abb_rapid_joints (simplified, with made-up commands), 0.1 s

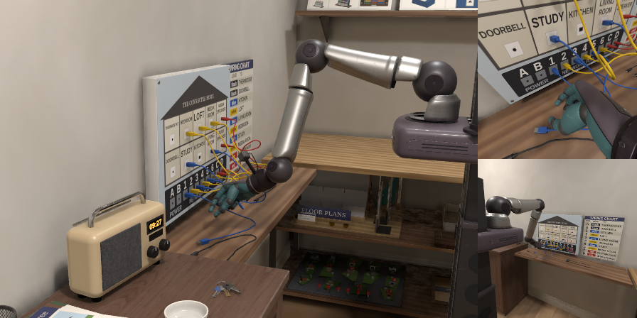R joints 2 80 25 91 25 -53 25, 647 160 87, 51 47 -72, 68 -74 -1, 14, tips 15 26 124, 15 67 125, 6 43 74, -10 40 66, -21 39 59. Torso joints 866. Base. Camera 82 1604 624, 31 -92 -24, -95 -32 1
MoveAbsJ [1.7,80.2,25.3,91.2,25.3,-52.6,25.5], v10, fine, tool0;
g_MoveTo 14.3;
Set_thumb [14.6,26.1,124.0];
Set_index [15.2,67.5,125.0];
Set_middle [6.2,43.4,74.2];
Set_ring [-10.2,40.0,66.2];
Set_little [-21.1,39.2,59.5];
Set_torso [866.5];
Set_base [0.0,0.0,0.0];

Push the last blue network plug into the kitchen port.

MoveAbsJ [6.0,80.4,23.6,93.1,9.6,-47.5,28.3], v200, fine, tool0;
g_MoveTo 14.4;
Set_thumb [14.8,26.9,124.0];
Set_index [14.9,67.7,125.0];
Set_middle [6.1,43.3,74.2];
Set_ring [-10.4,40.1,65.5];
Set_little [-20.7,39.2,59.5];
Set_base [0.0,0.1,0.0];
